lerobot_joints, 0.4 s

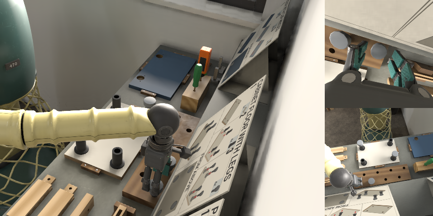R joints 96 18 87 66 95 91 -148, 924 -21 102, 0 1 -100, 27 -96 0, 66. Torso joints 548. Camera 1275 -552 894, -43 64 -63, 79 61 9
{"j1.pos": 95.5, "j2.pos": 18.5, "j3.pos": 87.0, "j4.pos": 66.1, "j5.pos": 95.5, "j6.pos": 90.7, "j7.pos": -148.0, "grip.pos": 59, "t1.pos": 547.7}

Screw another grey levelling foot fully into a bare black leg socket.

{"j1.pos": 94.4, "j2.pos": 18.6, "j3.pos": 86.4, "j4.pos": 66.4, "j5.pos": 94.9, "j6.pos": 89.4, "j7.pos": -147.8, "grip.pos": 59, "t1.pos": 547.7}
